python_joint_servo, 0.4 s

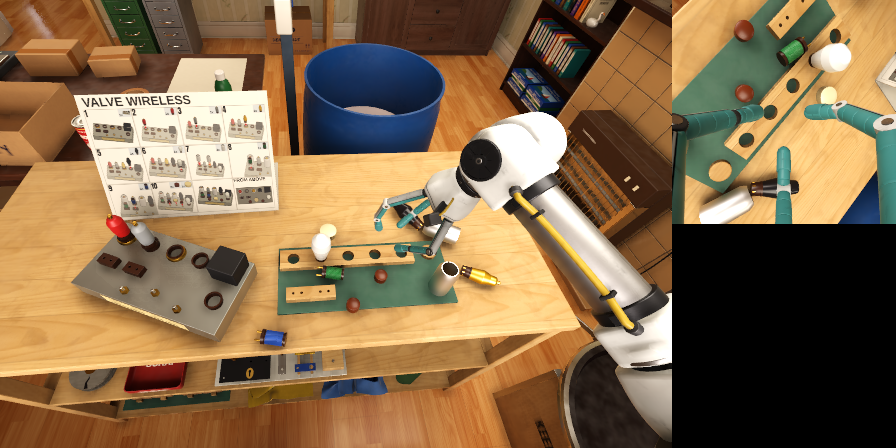R joints 98 102 -81 104 105 -83 12, 437 -607 160, 34 24 -91, 94 -19 29, 48, tips 0 -30 199, 26 15 199, -27 15 200. Torso joints 334. Base. Camera 185 -302 674, 50 -33 -80, -50 -87 4
arm.servo_j([1.702, 1.782, -1.420, 1.813, 1.837, -1.440, 0.202])
arm.gripper.move(0.048)
arm.move_thumb(0.000, -0.030, 0.199)
arm.move_index(0.026, 0.015, 0.199)
arm.move_middle(-0.027, 0.015, 0.200)
torso.move(0.334)
base.move(0.000, 0.000, 0.000)

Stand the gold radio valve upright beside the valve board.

arm.servo_j([1.713, 1.883, -1.487, 1.482, 1.973, -1.445, 0.222])
arm.move_thumb(0.000, -0.029, 0.199)
